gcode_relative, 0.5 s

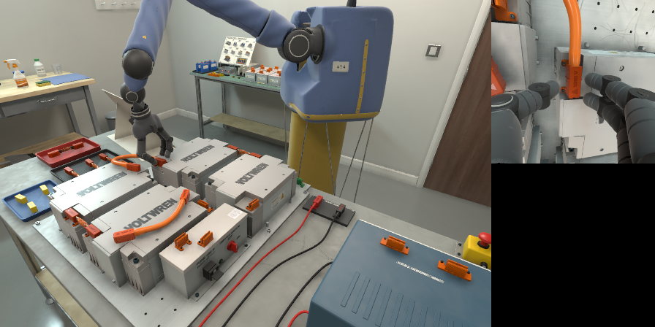R 360 -820 25, -15 15 -98, -72 66 21, 32, tips 0 -30 177, 15 25 178, -15 26 178. Base. Camera 1341 -595 538, -86 10 -50, 11 99 0

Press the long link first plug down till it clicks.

G91 G1 X-3.0 Y0.8 Z10.1 A-7.3 B-6.9 C0.6 S11.2
M100 (thumb) 0.0 8.8 0.0
M100 (index) 0.0 -7.0 0.1
M100 (middle) 0.0 -6.4 0.0
